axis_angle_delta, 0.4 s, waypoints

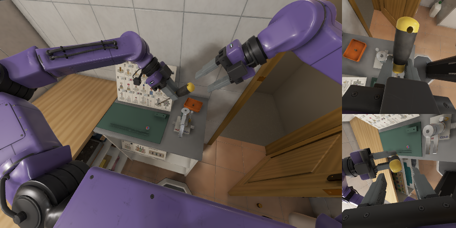R 442 -17 419, 1 66 -75, 0 -75 -66, 55. L 449 82 331, -2 -66 -75, -100 3 0, 27. Base. Head 14 54. Camera 121 18 660, 56 14 -81, 25 -97 0

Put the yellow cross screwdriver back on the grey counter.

right position: -3.0 -10.1 6.0; rotation: -1.00 0.01 0.01 29.0
left position: -1.3 -5.8 -5.0; rotation: 0.39 -0.15 -0.91 39.5; gripper: 1.8
base: 0.0 0.0 0.0
head: -0.1 -0.1
